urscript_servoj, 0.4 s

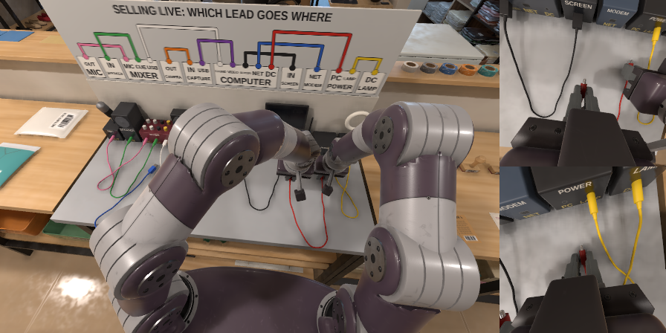R joints 1 20 26 103 -2 12 4, 499 -195 17, 33 -1 -94, -4 -100 0, 16. L joints -41 17 27 90 -23 32 56, 440 -77 76, 34 -2 -94, -5 -100 0, 10. Torso joints 643. Base. Camera 17 7 652, 61 7 -79, 11 -99 0
servoj([0.0091, 0.3491, 0.4552, 1.7904, -0.0422, 0.2043, 0.0744]) # right
rq_move(213) # right
servoj([-0.7088, 0.2921, 0.4711, 1.5739, -0.3958, 0.5587, 0.9707]) # left
rq_move(228) # left
set_torso([0.643])
set_base([0.000, 0.000, 0.0000])

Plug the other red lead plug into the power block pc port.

servoj([0.0082, 0.3385, 0.4481, 1.7931, -0.0392, 0.2197, 0.0720]) # right
rq_move(255) # right
rq_move(255) # left
set_base([0.000, 0.000, 0.0001])
